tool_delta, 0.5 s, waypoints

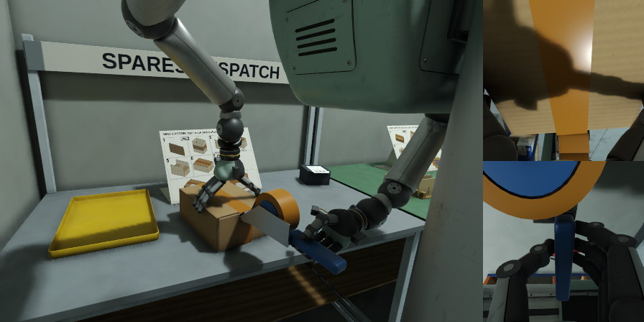R 150 307 503, -85 7 -53, -2 99 16, 16, tips 0 -17 144, 23 19 146, 0 17 146, -23 15 146. L -27 332 743, 1 100 2, 90 -2 43, 126, tips 0 102 125, 23 -100 130, 0 -99 131, -23 -99 131. Base. Camera 1247, 1 25 97, 100 -3 0

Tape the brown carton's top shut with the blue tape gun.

R509501498503497498485t500526487i500477490m500484493r500488495 L499499503501500501500t500491507i500500499m500500500r500500499 B500500500
